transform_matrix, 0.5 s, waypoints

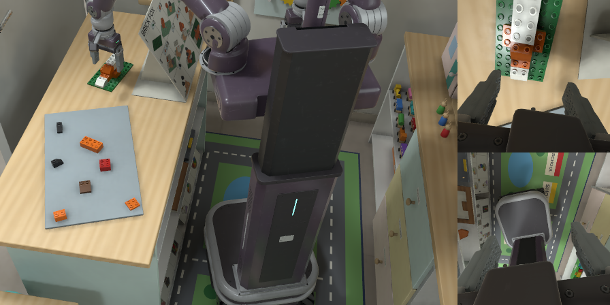R 328 -119 958, 0 0 -100, 0 -100 0, 94. L 392 512 873, 1 0 -100, -54 -84 -1, 83. Base. Camera -1070 445 2065, 64 -17 -75, -18 -98 6
right matrix: 1.000 0.000 -0.002 0.328 0.000 -1.000 -0.002 -0.119 -0.002 0.002 -1.000 0.958; gripper: 0.094
left matrix: 0.843 -0.538 0.008 0.392 -0.539 -0.843 0.002 0.512 0.005 -0.006 -1.000 0.873; gripper: 0.083
base: 0.000 0.000 0.000

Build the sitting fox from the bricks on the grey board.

right matrix: 1.000 0.000 -0.002 0.329 0.000 -1.000 -0.002 -0.119 -0.002 0.002 -1.000 0.958
left matrix: 0.831 -0.556 0.000 0.201 -0.556 -0.831 0.003 0.558 -0.002 -0.003 -1.000 0.856
